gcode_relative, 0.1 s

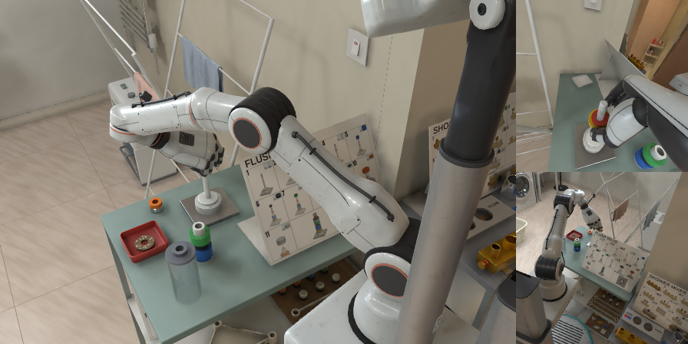R 730 -22 184, 29 -32 -90, -68 -74 4, 29, tips 21 31 177, 21 100 178, 9 64 89, -14 61 80, -31 60 72. Base. Camera -233 575 1035, 60 -50 -62, -65 -76 -3

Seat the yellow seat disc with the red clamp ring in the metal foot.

G91 G1 X0.2 Y0.1 Z-16.4 A0.0 B0.0 C0.0 S14.3
